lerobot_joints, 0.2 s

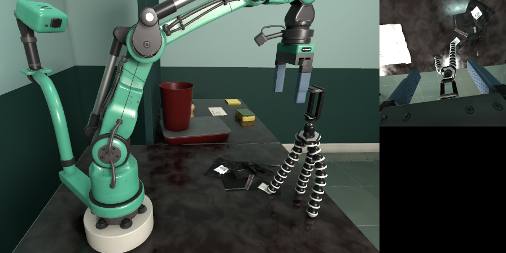R joints 36 22 65 -1 88 5, 292 -213 297, 2 -3 -100, 65 76 -1, 76. Camera -205 -377 416, 69 61 -39, 66 -75 2
{"j1.pos": 35.8, "j2.pos": 21.9, "j3.pos": 64.6, "j4.pos": -0.6, "j5.pos": 88.0, "j6.pos": 5.1, "grip.pos": 100}

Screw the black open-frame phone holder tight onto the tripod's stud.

{"j1.pos": 35.6, "j2.pos": 15.4, "j3.pos": 59.1, "j4.pos": -0.6, "j5.pos": 88.2, "j6.pos": 5.3, "grip.pos": 100}
